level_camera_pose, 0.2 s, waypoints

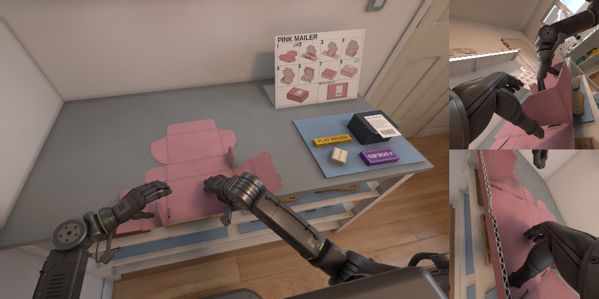R -21 610 306, 7 99 13, -79 -2 61, 81, tips 13 -11 102, 18 89 104, 3 90 105, -11 90 102, -23 88 86. L -186 550 257, 56 70 44, -56 72 -42, 81, tips 13 11 103, 18 -89 104, 3 -89 105, -11 -90 102, -24 -88 86. Base. Head -11 50. Camera 622, 0 77 64, 100 0 0
R495652327507599513421498561081t500500500i500500500m500500500r500500500l500500500 L454637314556570544444572458081t500500500i500500500m500500500r500500500l500500500 B500500500 E500500

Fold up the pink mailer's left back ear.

R495654327508599514421498561072t503504500m502499501 L446637318556570544444572458073t500489501i500511501m500507500r500506500l500504502
